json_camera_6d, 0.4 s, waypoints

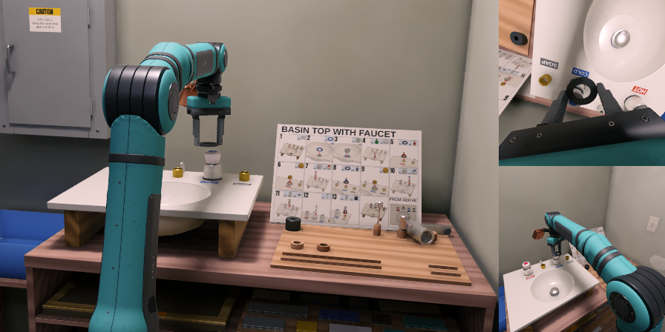R -112 -68 1591, -3 98 21, -91 6 -40, 55. Base. Camera 1328, 3 -98 -21
{"arm": {"position": [-0.112, -0.068, 1.591], "rotation": [0.403, 0.204, -0.892, -0.915, 0.058, -0.400], "gripper": 0.055}, "base": [0.000, 0.000, 0.000]}

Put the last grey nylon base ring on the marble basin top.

{"arm": {"position": [-0.199, -0.039, 1.651], "rotation": [0.402, 0.208, -0.892, -0.915, 0.053, -0.400], "gripper": 0.045}, "base": [0.000, 0.000, 0.000]}
